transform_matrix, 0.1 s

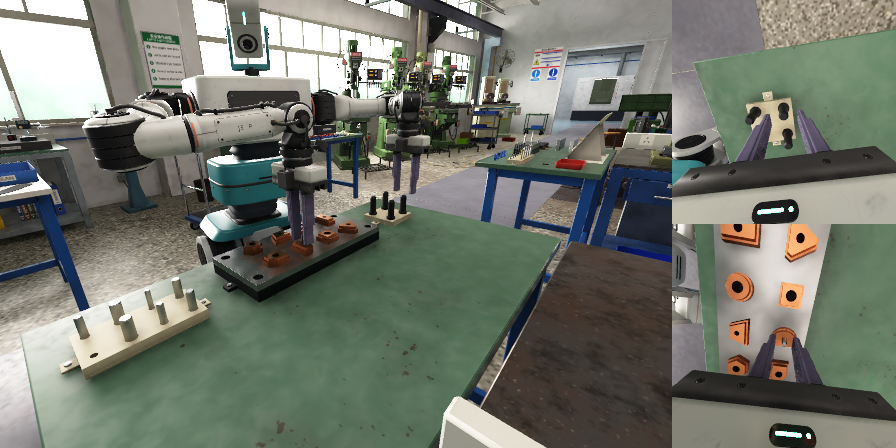R 383 -54 897, 0 0 -100, 98 18 0, 30. L 307 377 920, 0 0 -100, 98 18 0, 48. Base. Camera 966 -387 1184, -75 55 -36, 60 80 -2
right matrix: -0.176 0.984 0.000 0.383 0.984 0.176 0.000 -0.054 0.000 0.000 -1.000 0.897; gripper: 0.030
left matrix: -0.179 0.984 -0.001 0.307 0.984 0.179 0.002 0.377 0.002 -0.001 -1.000 0.920; gripper: 0.048
base: 0.000 0.000 0.000

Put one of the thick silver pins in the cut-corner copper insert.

right matrix: -0.167 0.986 0.001 0.388 0.986 0.167 0.000 -0.080 0.000 0.001 -1.000 0.909
left matrix: -0.179 0.984 -0.001 0.307 0.984 0.179 0.002 0.377 0.002 0.000 -1.000 0.920
